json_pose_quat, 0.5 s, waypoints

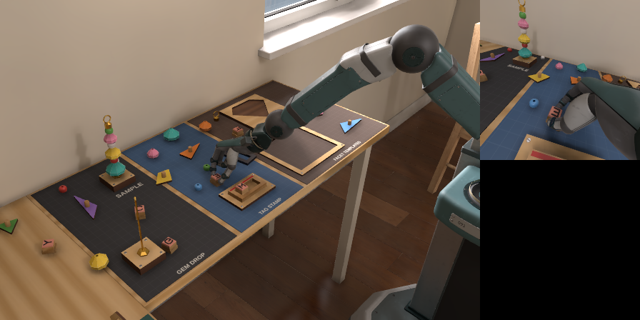R 404 -590 24, 49 -5 -87, -10 -100 0, 11, tips 16 28 125, 15 63 125, 7 44 68. Base. Camera 1087 173 784, -58 -58 -57, -71 70 1
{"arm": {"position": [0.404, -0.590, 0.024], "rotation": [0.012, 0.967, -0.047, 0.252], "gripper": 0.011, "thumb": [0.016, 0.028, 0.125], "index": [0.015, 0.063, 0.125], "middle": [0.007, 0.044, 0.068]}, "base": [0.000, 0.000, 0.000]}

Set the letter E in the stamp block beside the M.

{"arm": {"position": [0.400, -0.582, 0.058], "rotation": [0.012, 0.967, -0.048, 0.251], "gripper": 0.000, "thumb": [0.016, 0.038, 0.122], "index": [0.016, 0.054, 0.123], "middle": [0.007, 0.044, 0.066]}, "base": [0.000, 0.000, -0.001]}
